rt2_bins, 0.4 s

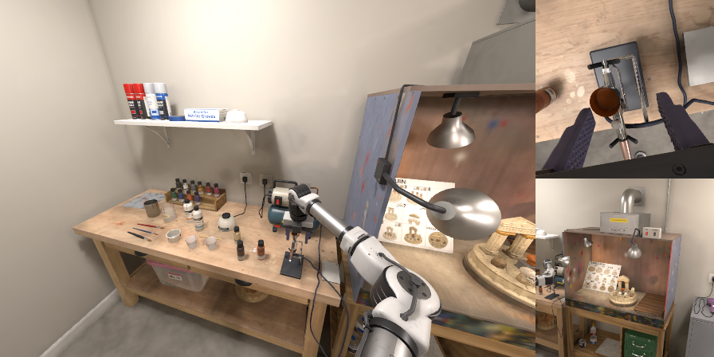R 847 -121 938, 13 -4 -99, -27 -96 1, 65. Base. Head 0 23. Camera 263 0 1456, 92 0 -39, 0 -100 0

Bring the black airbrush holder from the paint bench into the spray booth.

0 129 128 91 129 127 127 105 128 128 128 128 128
